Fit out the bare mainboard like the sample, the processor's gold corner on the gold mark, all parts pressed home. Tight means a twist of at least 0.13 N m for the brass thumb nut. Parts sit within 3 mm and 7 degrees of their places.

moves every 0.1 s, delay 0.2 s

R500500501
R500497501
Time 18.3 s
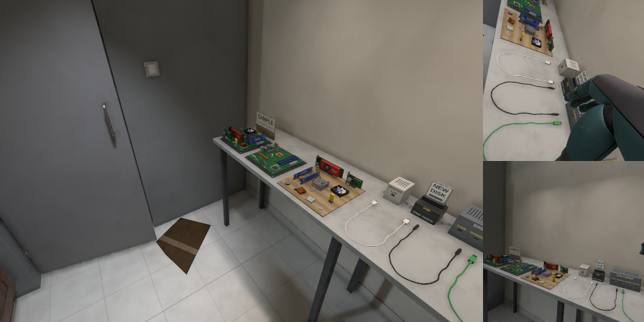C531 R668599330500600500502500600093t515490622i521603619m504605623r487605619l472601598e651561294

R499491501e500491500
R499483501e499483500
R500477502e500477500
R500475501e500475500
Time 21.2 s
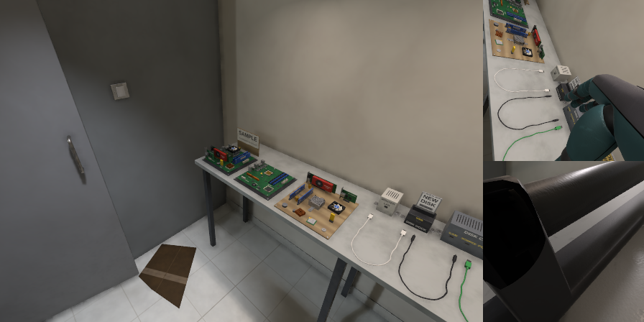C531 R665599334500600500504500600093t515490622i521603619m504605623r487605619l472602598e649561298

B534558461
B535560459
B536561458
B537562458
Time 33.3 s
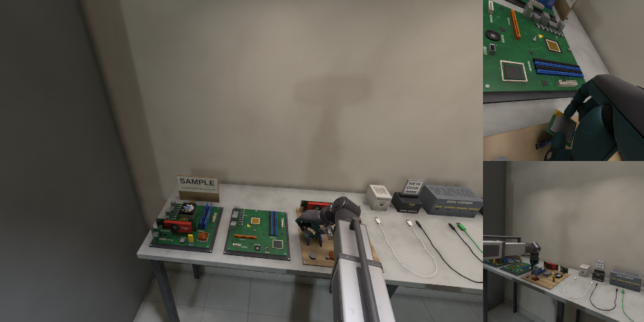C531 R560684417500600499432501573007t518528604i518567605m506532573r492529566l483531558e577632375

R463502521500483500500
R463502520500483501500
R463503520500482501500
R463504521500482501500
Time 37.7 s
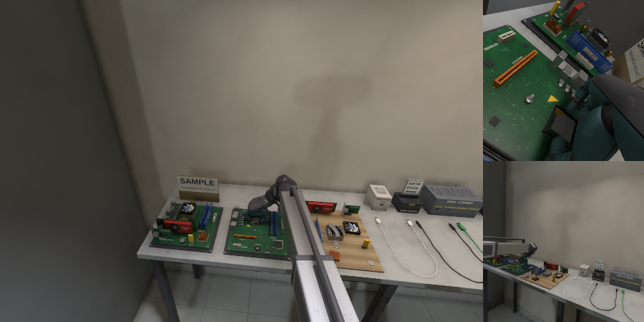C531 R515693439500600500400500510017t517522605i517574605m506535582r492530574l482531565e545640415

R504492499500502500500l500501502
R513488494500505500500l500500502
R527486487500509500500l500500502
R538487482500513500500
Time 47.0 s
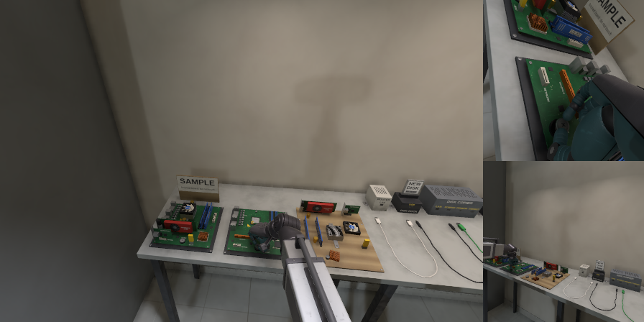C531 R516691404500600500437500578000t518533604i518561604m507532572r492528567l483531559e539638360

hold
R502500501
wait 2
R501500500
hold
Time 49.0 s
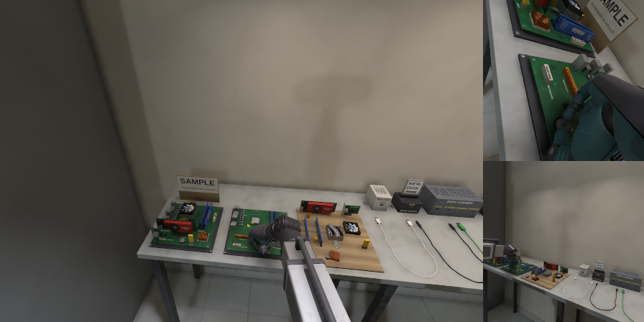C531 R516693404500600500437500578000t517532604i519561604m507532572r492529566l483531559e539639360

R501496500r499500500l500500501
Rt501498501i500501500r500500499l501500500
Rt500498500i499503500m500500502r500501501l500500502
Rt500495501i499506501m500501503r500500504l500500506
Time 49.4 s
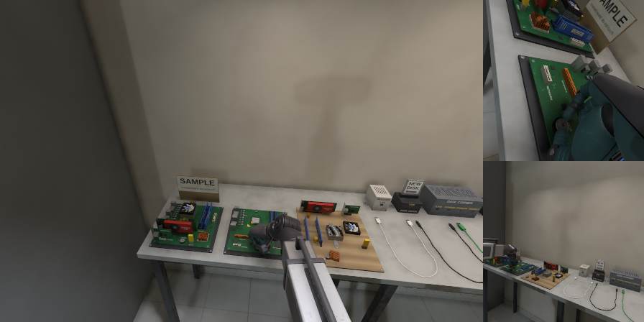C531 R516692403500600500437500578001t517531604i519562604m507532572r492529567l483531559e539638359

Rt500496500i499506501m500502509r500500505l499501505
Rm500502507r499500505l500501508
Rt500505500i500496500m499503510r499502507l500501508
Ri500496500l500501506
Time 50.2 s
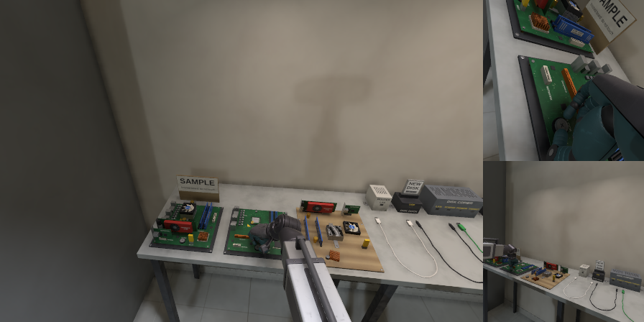C531 R516692403500600500437500578002t517532604i518562605m506536586r491531578l482532570e539638359

Rt500503500i500495499
Rt500504500i500495499
Rt501504500i501495499
Rt501504499
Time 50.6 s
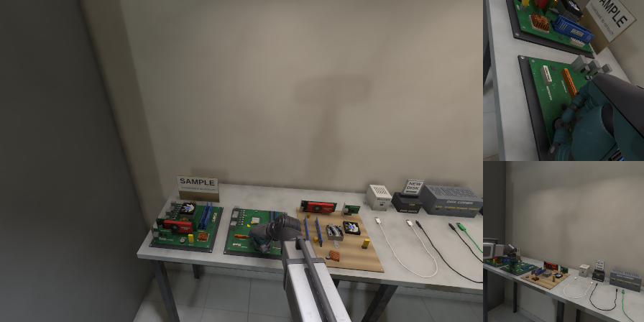C531 R516692403500600500437500578000t517536605i519555603m506536587r491531578l482532570e539638359

Rt500503499
Rt500503499
R500500501t500503500
R501500502500500499500t500503500
R501501503t500503500
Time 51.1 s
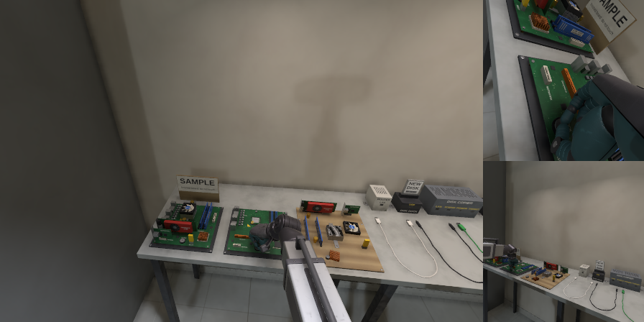C531 R516692403500600500437500578000t518540604i520553603m506536587r491531578l482532570e539638359

R501504502
R501507501t500499498i500498498
R501508500t501501498i501496497m500499497r500500497l501500498
R501510501t501505497i501493496m500498496r500499496l501499496
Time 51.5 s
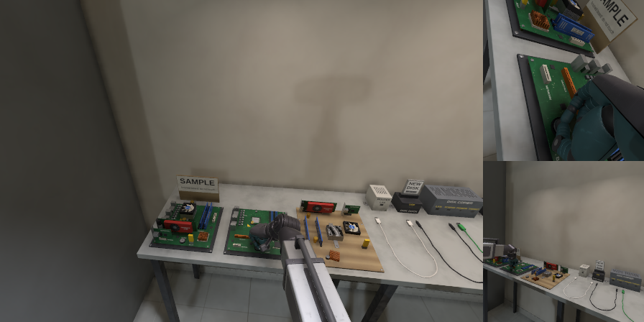C531 R516693404501600500437501578000t517542604i520554603m506536587r491531578l482532570e539639360

R501511501t501508496i501492495m500498496r500499496l502499496
R500512501t501507498m500498496r500499496l502499496
R500512501m500498496r500499496l502500496
R500509501i500494498m500499496r500499496l501499496
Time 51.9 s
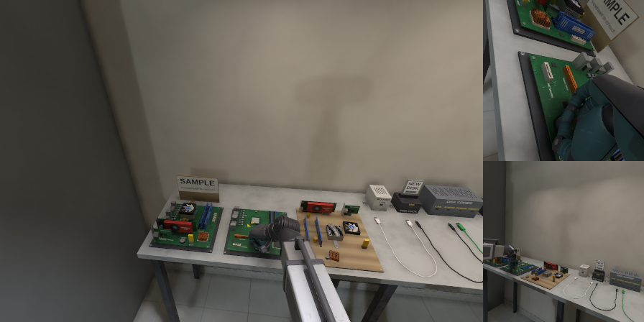C531 R516694404501600500437500578000t517542600i521551600m506534583r491530575l483531566e539641361

R500502502m501499496r500499496l501499496
R500497501m501499496r500499496l500499496
R500492501t502507499m500499496r500499496
R500491500t502508497i501493495m500499496r500499496
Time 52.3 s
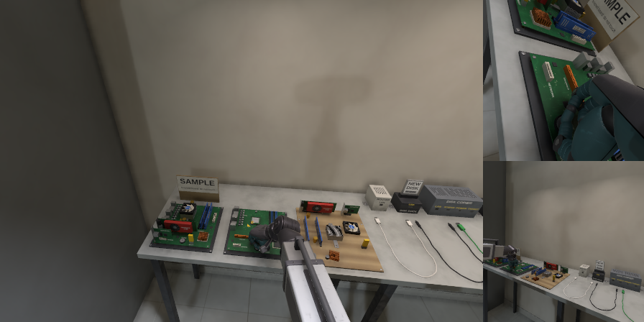C531 R516694405501600500437501578000t517542600i521550601m507533578r492529570l484530561e538640361

R501494500m500500496r500500496l500501499
Rm500500497l500501499
R501500501m500500497r500500497
Rm500501498r500500497
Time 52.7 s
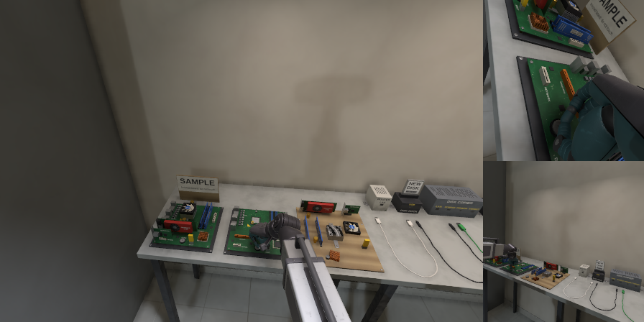C531 R516691404501600500437501578000t517542602i520551601m507532571r492528565l483531557e539637360

R500499501l501500500
R500496501t501504498i501496498m500499497r500500496l501500498
R501492500t501500500i500500499m500500499r500500497l501500499
R501488500i500501499m500500503r500501500l501500503
R501488501m500501506r500501503l500500506
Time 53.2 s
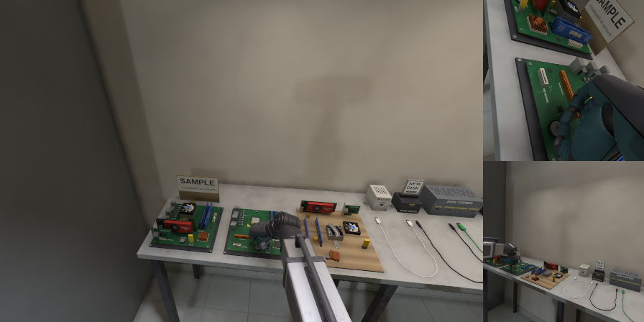C531 R516688404501600500437501578000t517541603i520552602m507532569r492528563l483531555e539636360

R501491501m500501506r499501504l500500507
R501495501m500501505r499501503
Rl500500504
R500500500t500501500m500500502r500500501
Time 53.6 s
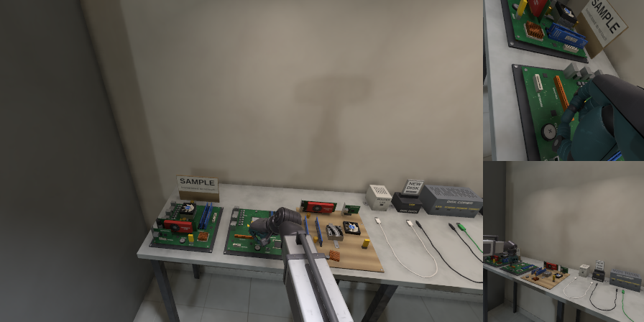C531 R516685404501600500437501578000t517541603i520553601m507533576r492529569l483531561e539633360

hold
Ri500498500m500500501
R501500501i500499501r500500499
Rt501495506i498509511m499504511
Rt501477517i498528519m498518531r500501502l501501502
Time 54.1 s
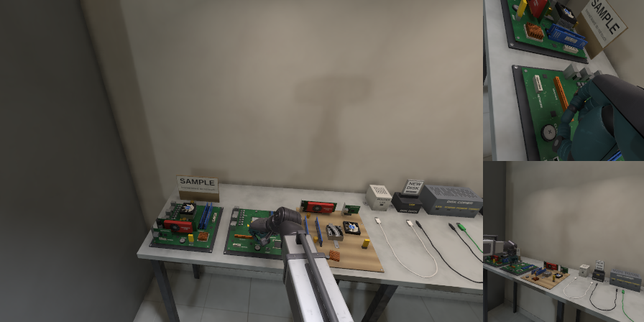C531 R516685404501600500437501578000t517540603i520553603m507533578r492529570l482531563e538632360

Rt500460518i501540516m498548542r500501503
Rt498461512i504539506m500558533r500500505l500500502
Rt500472503i505524499m501551514r499500505l500500502
Rt498486499m501526502r499501503l500500502
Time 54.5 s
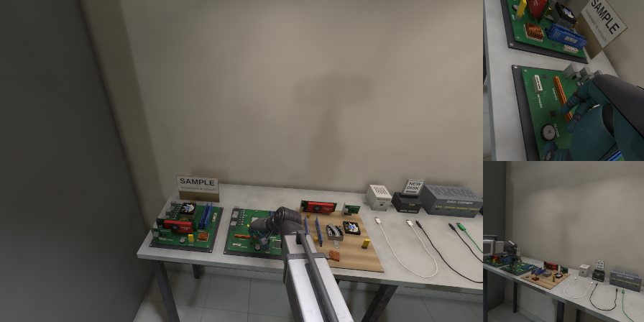C531 R516685404501600500437501578075t517500623i521597621m505585624r492530575l483531565e539632360

Rt499493499i502504499m501513499r500501502l500502506
hold
R502499501t499503500i500497501m500498499
R506496501500501500500t499508500i500493502m500492500
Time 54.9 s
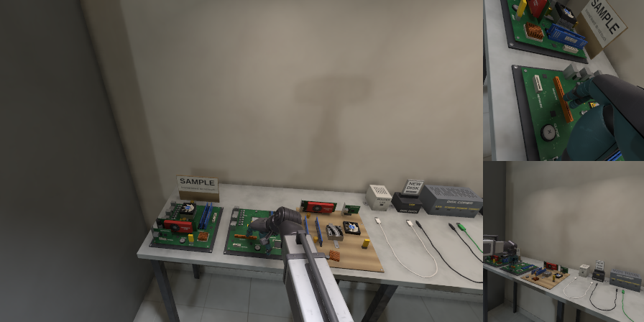C531 R516685404501600500437501578093t516490622i524603619m506604623r492531578l483532569e539632360

R515493503500504500500t499511500i500491503m500489500l500500501
R528492507500508500500t500511500i500490502m500490500
R540492509500511500500t500504500i500499500m500499500
R547494511500513500500t500499500i500501500m500500499
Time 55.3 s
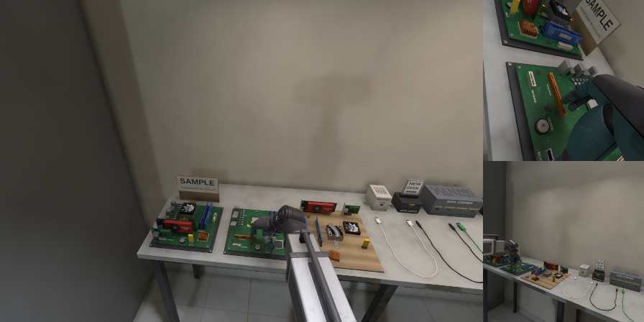C531 R525682406501600500444501583074t515503622i524592622m506592623r492531578l482532570e543630360

R551495512500514500500t500502500i500499500m500498500
R552496512500514500500t500501500i500494501m500499500
R552497511501514500500t500509500i500491501m500496500r500500498l500500499
R552498511501514500500t500501500i500498501m500498500r499500500l500500501
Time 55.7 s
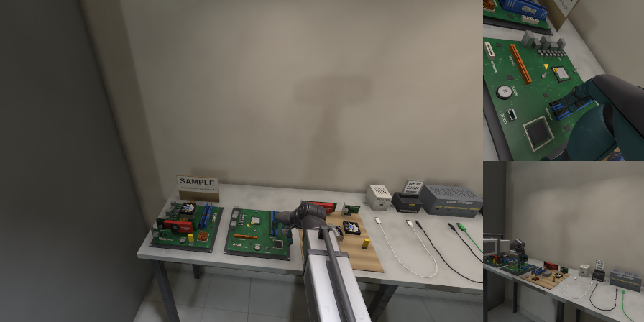C531 R547679411500600500463500593072t515504622i524590622m506592623r492531578l482532570e557628362

R552499512500514499500t500501500i500501500l500500501
R552499512500515499500t500498500
R552500512500515500500
R552500512500514500500r500500499
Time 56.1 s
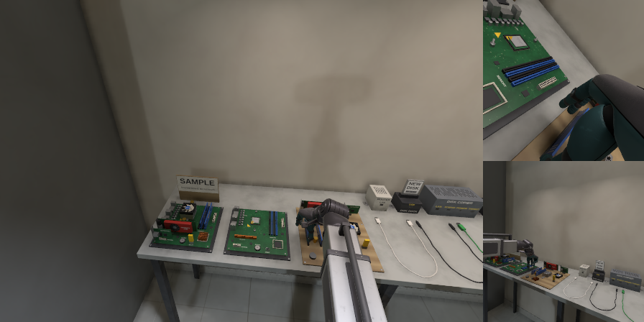C531 R567679416500600501481499598068t515506622i524589623m506590623r491531579l482532570e572628364

R551501512500514499500
R548502512500513499500
R541502510500511499500
R528503507500508499500
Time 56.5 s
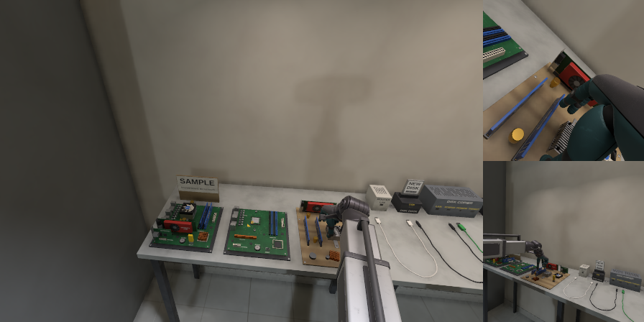C531 R592679422499600500504500600069t515505622i524590623m506590623r491531579l482532570e586628369

R514503504500505499500
R505502502
hold
hold
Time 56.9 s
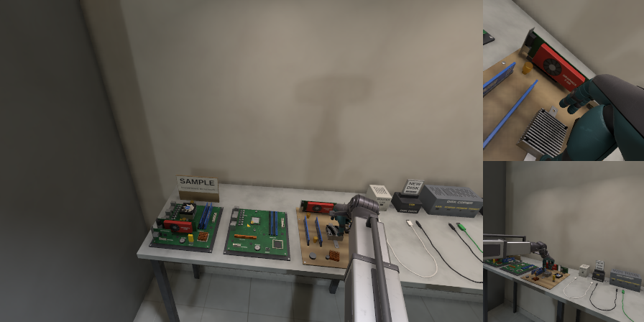C531 R597680423500600501510499599069t515505622i524590623m506590623r491531579l482532570e590629371

R500500500
hold
hold
hold
R499500500
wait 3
